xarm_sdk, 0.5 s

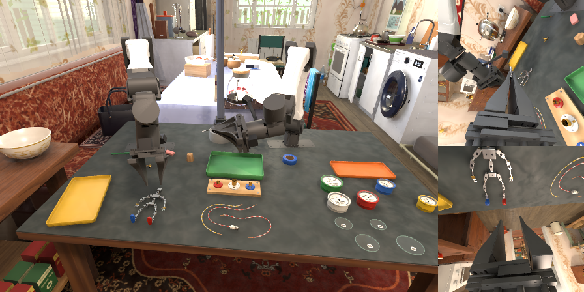R 465 -209 113, 47 4 -88, -5 100 2, 34. L 318 -39 197, -2 -98 -22, -29 21 -93, 4. Camera 1042 -73 527, -88 6 -47, 6 100 1
right.set_servo_cartesian([465.4, -209.2, 112.9, 178.5, 27.9, -177.6])
right.set_gripper_position(383)
left.set_servo_cartesian([318.5, -38.8, 196.6, -103.0, -16.7, -177.3])
left.set_gripper_position(48)

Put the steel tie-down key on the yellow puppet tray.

right.set_servo_cartesian([413.5, -178.2, 152.4, 175.5, 31.2, -151.3])
right.set_gripper_position(380)
left.set_servo_cartesian([319.9, -40.7, 178.8, -103.0, -7.2, -179.3])
left.set_gripper_position(27)
